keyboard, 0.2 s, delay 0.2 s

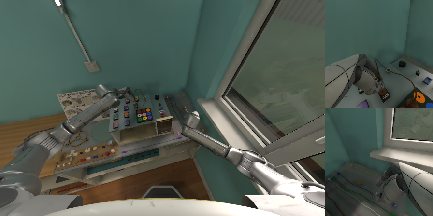R 200 698 525, -33 82 47, 89 10 45, 10, tips 15 32 135, 16 70 136, 7 47 80, -11 44 71. L -211 564 578, 45 89 5, 0 6 -100, 0, tips 17 -39 134, 19 -61 135, 7 -48 68, -12 -46 60. Base. Head 0 49. Camera 1637, 0 75 66, 100 0 0

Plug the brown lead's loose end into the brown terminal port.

R> x1 L> f8 thumb 0 2 1 index 0 -2 1
